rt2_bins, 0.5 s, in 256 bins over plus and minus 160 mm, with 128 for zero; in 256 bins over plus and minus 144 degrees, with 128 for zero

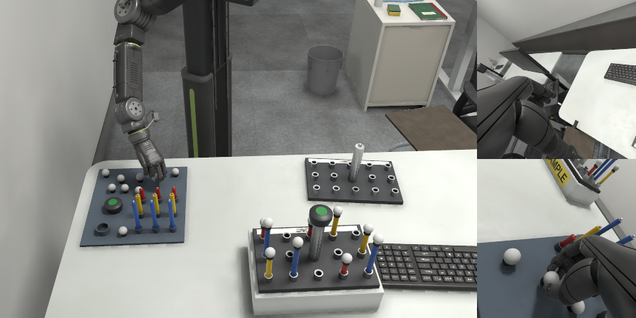R 5 -501 36, 0 0 -100, 91 -42 0, 14, tips 13 27 104, 20 54 105, 5 53 105, -8 34 52, -17 33 47. L 565 -68 613, 0 0 -100, -100 0 0, 81, tips 13 10 103, 18 -89 104, 3 -90 105, -11 -90 102, -24 -88 86. Base. Camera 677 -1301 957, -35 68 -64, 89 46 1

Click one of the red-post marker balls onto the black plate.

0 159 86 157 128 128 128 255 128 128 128 128 128 128 128 128 128 128 128 126 127 129 125 128 128 128 128 128 128 0 128 128 128 128 128 128 128 128 128 128 128 128 128 128 128 128 128 128
